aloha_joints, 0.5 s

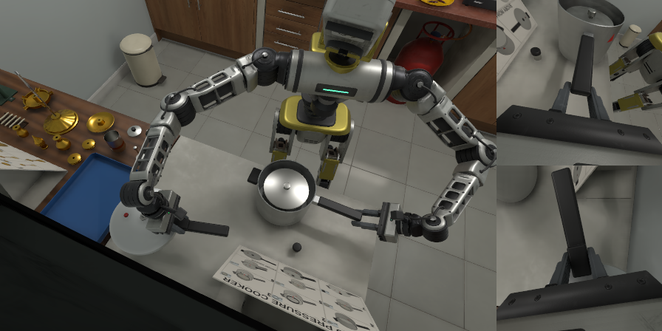R joints 76 54 -69 58 -82 93 -88, 523 -390 152, -1 34 -94, 100 3 0, 32. L joints 46 57 -60 97 -58 70 -82, 388 150 104, -20 -79 -57, -97 24 0, 32. Torso joints 419. Base. Camera 743 -163 941, -50 -7 -86, -17 99 2
[0.803, 0.999, -1.040, 1.693, -1.020, 1.225, -1.437, 0.29, 1.323, 0.943, -1.198, 1.018, -1.439, 1.629, -1.541, 0.29, 0.419, 0.000, 0.000, 0.000]

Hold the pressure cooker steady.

[0.803, 0.999, -1.040, 1.694, -1.020, 1.224, -1.437, 0.20, 1.290, 1.058, -1.165, 1.592, -1.377, 1.619, -1.219, 0.20, 0.419, 0.000, 0.000, 0.000]
